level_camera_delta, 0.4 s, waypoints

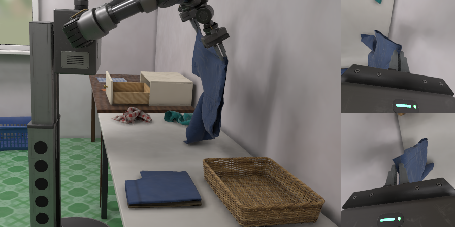R 246 169 1760, 48 87 10, -85 49 -19, 8. L 153 70 2184, 48 87 10, 84 -49 22, 3. Base. Camera 666, 1 24 97, 100 -6 0

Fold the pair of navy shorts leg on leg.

R502497500500500499497 L501497501501499499501 B500500500
